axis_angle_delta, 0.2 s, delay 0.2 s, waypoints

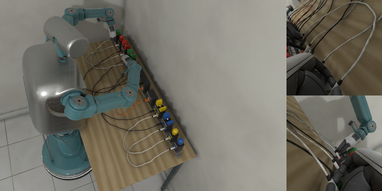R 528 209 55, 22 39 -89, -11 92 38, 0, tips 21 37 107, 19 55 107, 6 45 63. L 527 480 53, 21 18 -96, 9 98 20, 0, tips 20 -37 106, 19 -55 108, 6 -45 63. Base. Camera 23 -882 1295, 33 51 -80, 91 -41 11

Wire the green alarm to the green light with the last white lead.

right position: 1.6 -0.5 0.0; rotation: 0.20 -0.53 -0.82 0.4; gripper: 0.1; thumb: 0.0 2.4 -1.7; index: 0.5 -2.1 -1.7; middle: 0.0 -0.1 0.0
left position: 1.2 -0.1 0.3; rotation: -0.15 -0.98 0.13 0.8; gripper: 0.1; thumb: 0.2 -2.3 -1.7; index: 0.5 2.2 -1.7; middle: 0.0 0.1 0.0
base: 0.0 0.0 0.0
